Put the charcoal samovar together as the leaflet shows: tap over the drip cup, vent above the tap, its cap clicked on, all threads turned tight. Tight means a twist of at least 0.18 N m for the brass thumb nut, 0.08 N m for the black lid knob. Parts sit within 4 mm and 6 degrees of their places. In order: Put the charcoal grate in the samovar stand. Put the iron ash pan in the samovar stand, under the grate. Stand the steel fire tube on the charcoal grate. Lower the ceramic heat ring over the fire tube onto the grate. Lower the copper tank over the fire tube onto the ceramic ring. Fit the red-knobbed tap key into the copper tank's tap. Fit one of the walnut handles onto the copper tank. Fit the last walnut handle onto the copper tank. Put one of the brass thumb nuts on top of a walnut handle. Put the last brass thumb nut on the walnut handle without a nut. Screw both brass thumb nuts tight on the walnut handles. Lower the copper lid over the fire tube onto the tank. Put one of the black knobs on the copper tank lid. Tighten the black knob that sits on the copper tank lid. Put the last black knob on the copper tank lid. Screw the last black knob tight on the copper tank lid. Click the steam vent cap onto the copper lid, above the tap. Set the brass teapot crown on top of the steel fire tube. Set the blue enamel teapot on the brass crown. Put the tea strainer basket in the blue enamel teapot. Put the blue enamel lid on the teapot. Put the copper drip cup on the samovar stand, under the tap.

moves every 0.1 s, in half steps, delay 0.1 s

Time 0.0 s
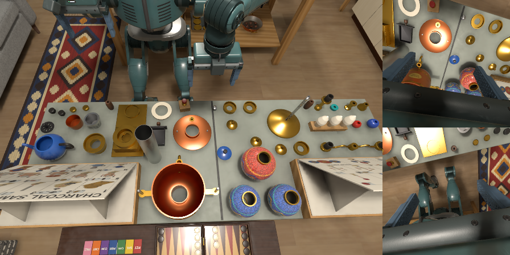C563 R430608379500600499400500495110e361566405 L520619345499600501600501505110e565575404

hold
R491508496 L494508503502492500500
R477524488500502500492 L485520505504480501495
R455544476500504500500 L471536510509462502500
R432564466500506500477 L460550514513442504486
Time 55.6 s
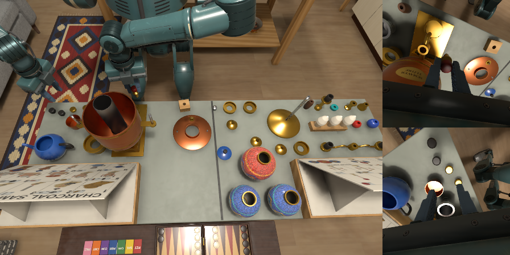C563 R379659360500600500524500597038e330591415 L454645356501600500599499514020e526573359

L476498492498512500500
L487500496
L496500499
L500500498
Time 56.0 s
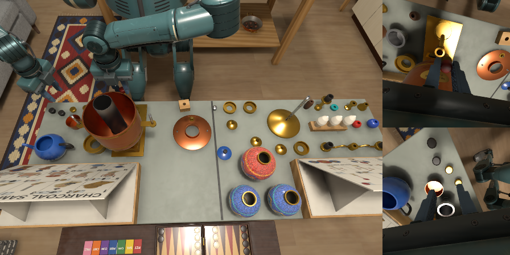C563 R379659360500600500524500597038e330591415 L447644354501600500600499503020e520574359

hold
hold
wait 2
L487508498498500500500
L477516498
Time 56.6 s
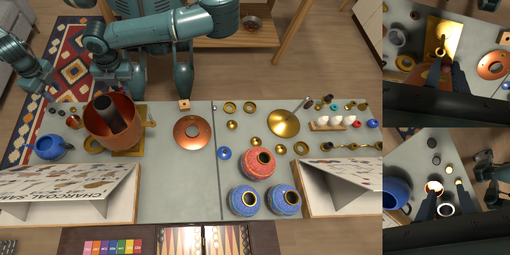C563 R379659360500600500524500597038e330591415 L447644354500600500600500503020e520574359

L482522499498500500500
L494522499
L500516500
L500510500
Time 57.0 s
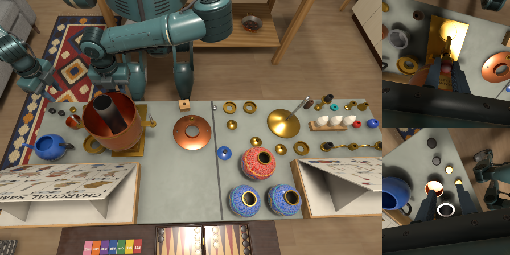C563 R379659360500600500524500597038e330591415 L444649354500600499600500503020e516576358

hold
hold
hold
L500514500
L500526500
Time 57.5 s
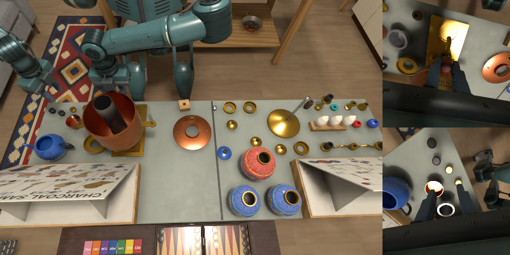C563 R379659360500600500524500597038e330591415 L444649354500600498600500503020e516577358

L500522500
L500512500
L500506500
hold
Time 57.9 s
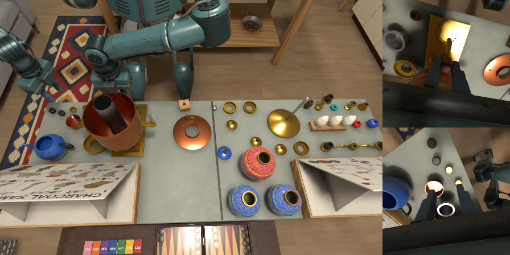C563 R379659360500600500524500597038e330591415 L444654354500600498600500503020e516579358

hold
L500502500500500500513
hold
hold
hold
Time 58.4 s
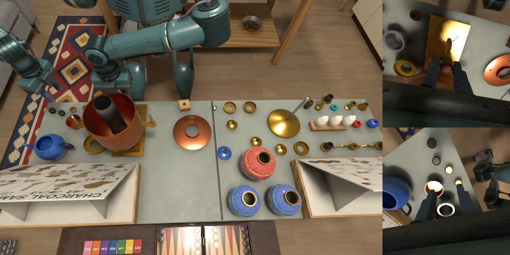C563 R379659360500600500524500597038e330591415 L444654354500600498600500503030e516580358

hold
hold
L500490500
L500472500
R509504502 L509462502500498500500
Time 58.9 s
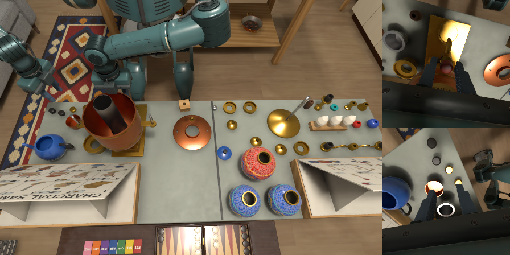C563 R379659360500600500524500597038e330591415 L444653354500600498600500503033e516579358

R525510503 L524466508500496500500
R549520509 L551474513500492500500
R574530515e520492435 L585482519500486500500
R592538515 L606492525500484500500
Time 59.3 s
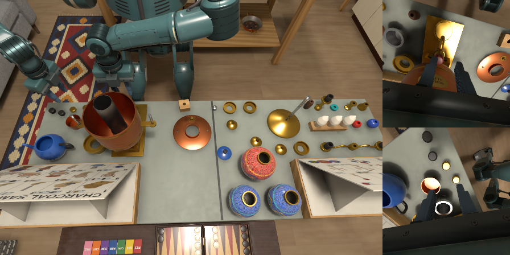C563 R384661361500600500524500597038e331590410 L450646355500600498600500507033e522575359

R601542518 L615498525500482500500e611482526
R599540518 L619502524502478500500e615488535
R590536515 L620506522502478500500e616498545
R572528513 L622510520502478500500e614506556
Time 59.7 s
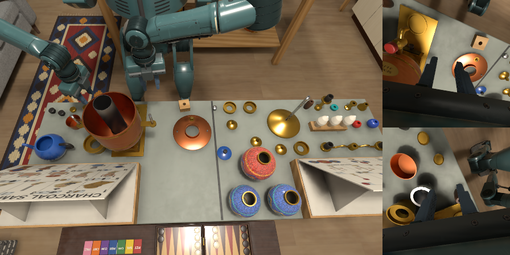C563 R406670364499600500523500597038e341588389 L474645361500600498598501521033e547571364

R546518508 L619512518502476500500e612512566
R525510505 L619514516502474498500e606518576
R513506502 L621516516500474498500e603524591
R506504501 L621518514500474498503e597530602
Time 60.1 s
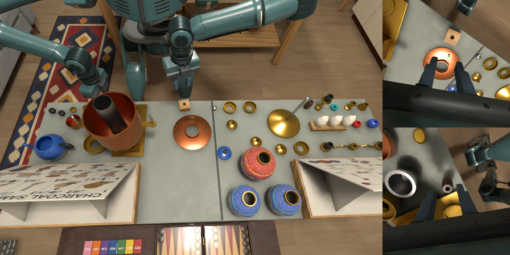C563 R417675366500600500524500597038e350590377 L500647365500600499592501538033e572574379

L620518512502474498500
L618520510502474500500
L620522510502474500500
L622524510500474498500
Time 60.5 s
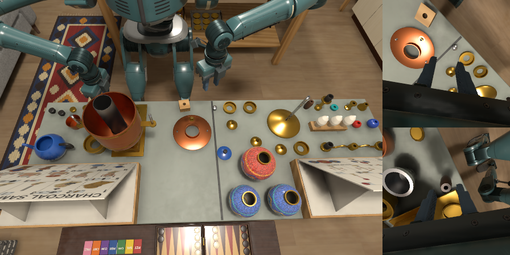C563 R418675366500600500523500597038e350590376 L526651368499600499583501556036e591582403

L622524508500472498500
L622524508502472498500
L623526505502474498500
L623526505502474498500
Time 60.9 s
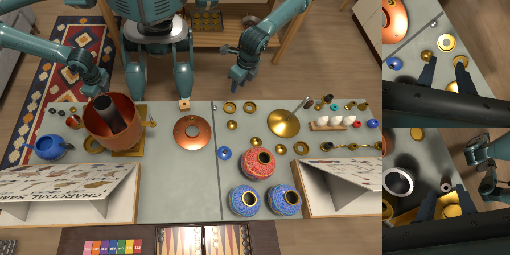C563 R418675366500600500523500597038e350590377 L552656370499600499570501572036e598593429

L621526506502474498500
L621526506500474498500e493524548
L621526506500474498500e494520534
L621526504500476500500e496512521
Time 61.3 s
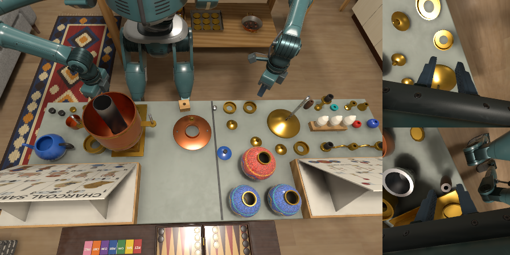C563 R418675366500600500523500597038e350590377 L579662371500600499554501584036e598599443

R500500500 L621526504500476500500e499502506
L621524504500478498500e501498494
L621526504502480498500e503498481
L618526500500480498500e506486468
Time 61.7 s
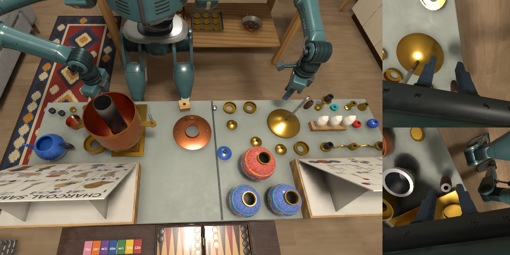C563 R418675366500600500523500597038e350590376 L605668372499600500538501592036e597600446

L613526497500482498500
L597522498500486498500
L573516496500490498500
L546512495500494498500
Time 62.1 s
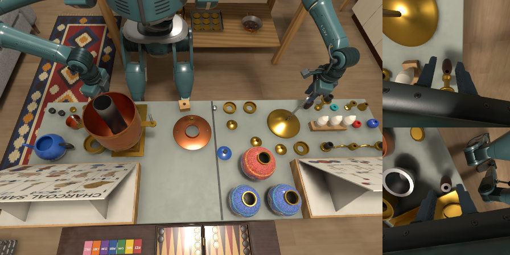C563 R418675366500600500523500597038e350590376 L629674373499600500526500597036e598597437

L526508495
L512504498
hold
hold
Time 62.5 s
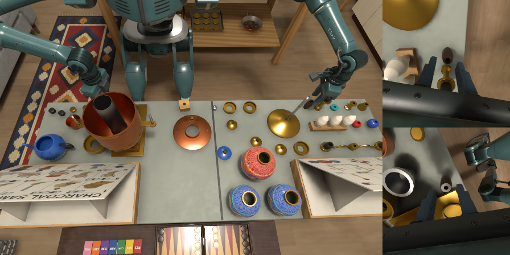C563 R418675366500600500523500597038e350590376 L636676372500600500523500597036e598596432

hold
R500504500500488500500 L502500500500498500500
R500508500500472500500
R500512498500460500500
R500514498500452500500
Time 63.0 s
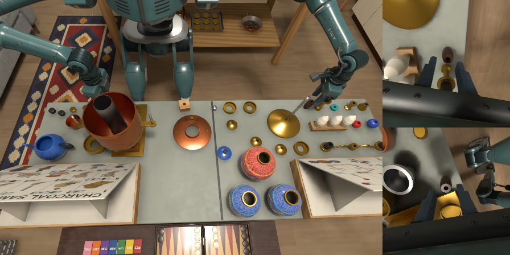C563 R418676366500600500513500599038e351590376 L636676372500600500522500598036e599596432

R502516500500450500500
R502518500500454500500
R500526500500470500500
R498534500500488500500
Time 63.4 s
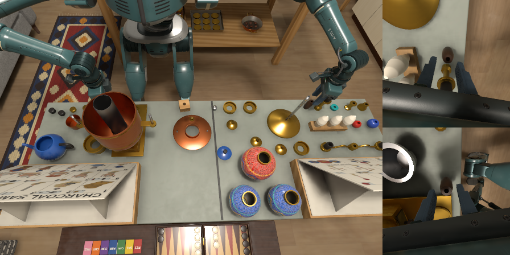C563 R418680366500600500477500597038e352591375 L636676372500600500522500598036e599596432

R500528500e498524500
R502514500500500500462e494520503
R500506498
hold
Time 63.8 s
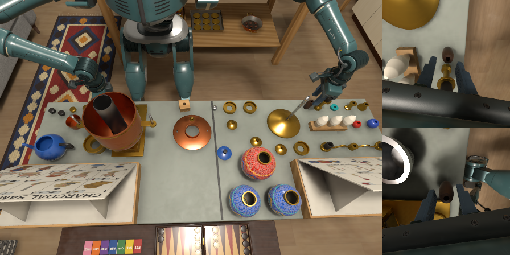C563 R418685366500600500472500596038e353596374 L636676372500600500522500598036e599596432

R500500500
hold
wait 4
R500498500
R500494500
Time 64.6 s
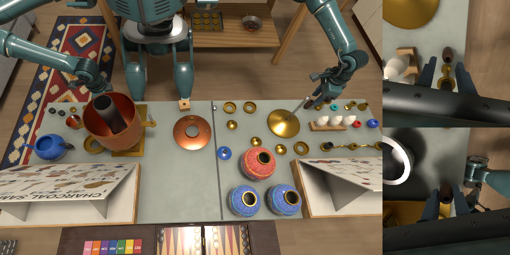C563 R418686366499600500472500596024e353596374 L636676372500600500522500598036e599596432

R500480500
R498458498
R494428489500504500500
R488406478500510500500
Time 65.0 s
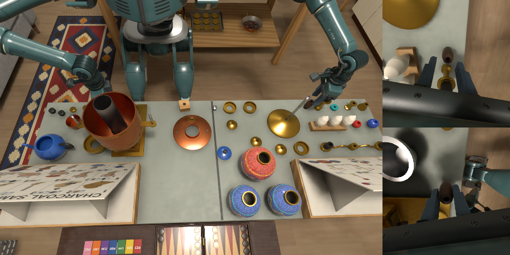C563 R418681366500600500472500596024e351594375 L636676372500600500522500598036e599596432

R485396464500518500500
R483394454500526500500e486450525
R485396444502530502500e495448515
R490400435502532502500
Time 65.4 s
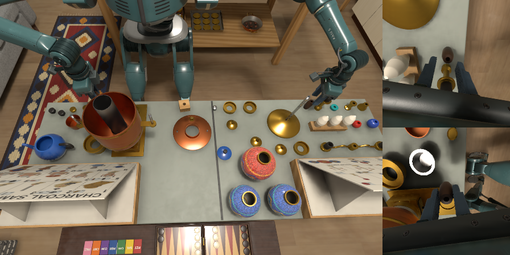C563 R415658358500600499485501599024e347584382 L636675372500600500522500598036e599596432

R494406428500532500500
R498412423498532500500
R501418420500528500500
R504428424500524500500
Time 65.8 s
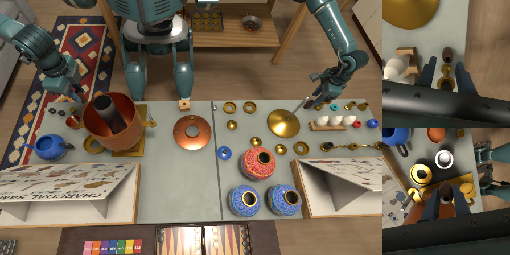C563 R413637343500600500510500600024e349575381 L636675372500600500522500598036e599596432

R501446441498516500500
R501464461498510500500
R500480478
R500490488
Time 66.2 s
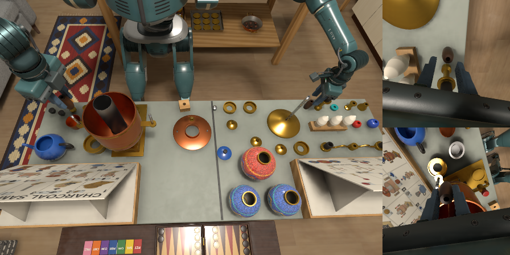C563 R413624330500600500523500597024e355571377 L636676372500600500522500598036e599596432

hold
hold
hold
hold
R499510486e511496492
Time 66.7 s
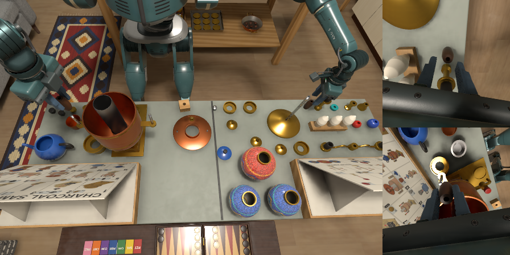C563 R413623328500600500524500597024e356570376 L636676372500600500522500598036e599596432

R499522474
R500526480
R501526494
R500518500500498500500
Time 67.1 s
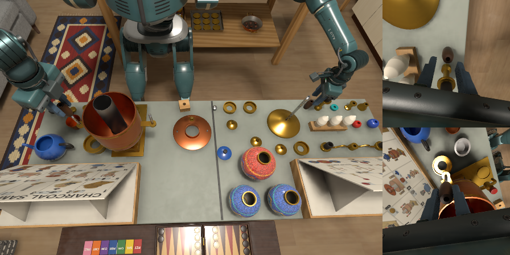C563 R413627325500600500524500597024e357571374 L636676372500600500522500598036e599596432

R500512500
hold
hold
hold
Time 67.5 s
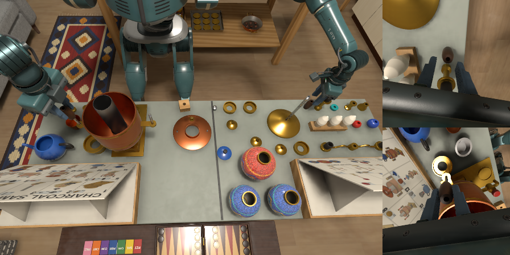C563 R413630325500600500523499597024e357572374 L636676372500600500522500598036e599596432

R500514500
R500530500
R500542500
R500544500
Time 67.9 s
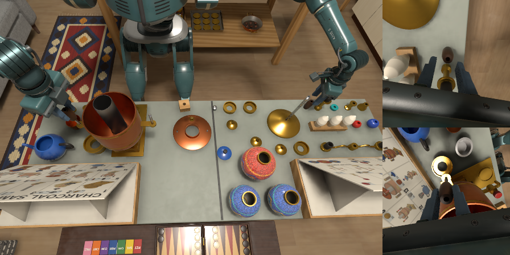C563 R413633325500600500523500597024e357573374 L636676372500600500522500598036e599596432

R500540500
R500532500
R498520500
R498510500
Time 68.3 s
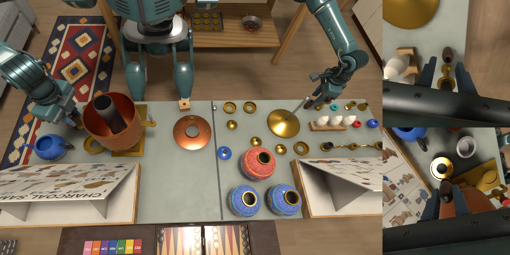C563 R414642325500600500523500597023e357577372 L636676372500600500522500598036e599596432

R498504500
hold
hold
R500502500500502502513 L498520502
L497540505
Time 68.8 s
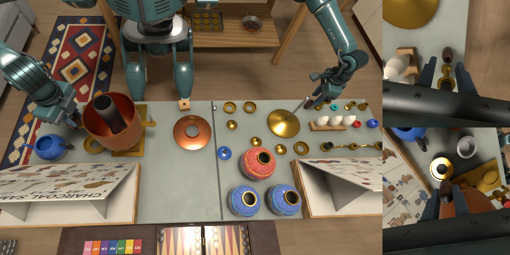C563 R413643325500600500523500597023e357578373 L636676372500600500522500598036e599596432

L497544505
R500496500 L498538502
R500480500 L500526500
R498460500500498500500 L500514500500500500464
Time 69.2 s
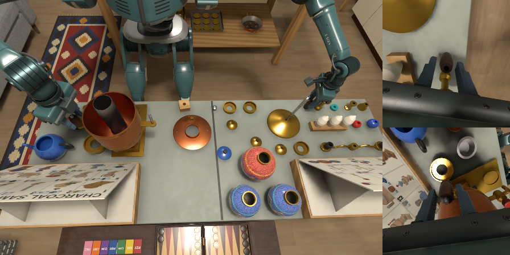C563 R413643325499600500524500597036e357577372 L635684373500600500522500598036e598596429

R493454503500494500500
R481462508500486500500e485482519
R452484523502466500500 L500500500
R428508540502446498500
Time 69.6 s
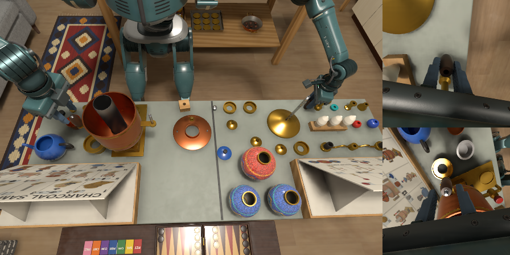C563 R411634326499600500518500598036e356574375 L635686373500600500522500598023e598596428

R426534553500432498500 L500500500
R440554558498426500500 L500496500
R458568559500424500500 L500484500
R474574556500424500500e469528542 L494470499
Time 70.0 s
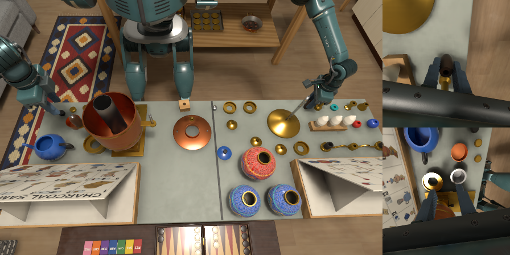C563 R397641336500600500470500595036e343581388 L636686373500600500522500598023e598596428

R482576554500424500500 L474462501
R488578553500424500500 L450458503
R492582552500422500500e491518518 L422450505e499504559
R494586554500424500500e490528520 L403446502
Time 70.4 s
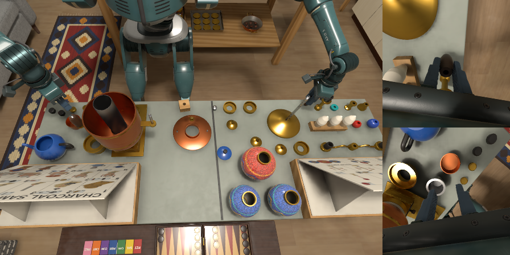C563 R392658349500600500422500563036e337587396 L630678373500600500522500598023e598596436

R496588556500428498500e490532522 L396448497e497502539
R496586556500434498500 L393450492
R498564541500452500500 L390454486
R497544527500472500500 L388458480
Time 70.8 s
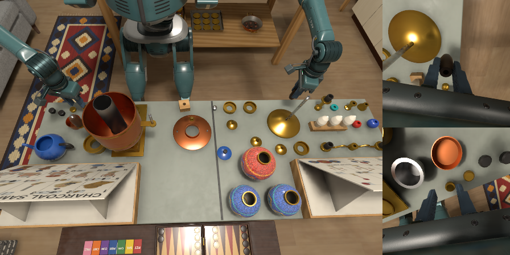C563 R391677361500600500401500512036e335593400 L607666372501600499522500597023e598597445

R499524514500484500500e496514509 L387460475
R500512508e496514509 L389464470
R498504502500498500500e497504505 L390466466
R500500500 L389468464
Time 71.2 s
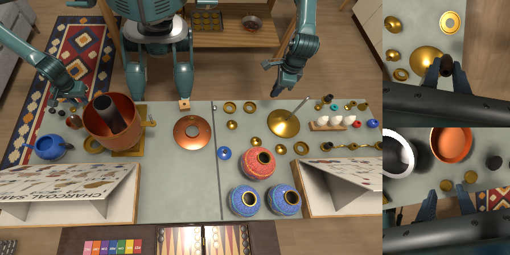C563 R391684365500600500400500497036e334596402 L583657367501600500522500598023e598596440

L389468462
L391468462
L391468462
L393468459e476468403
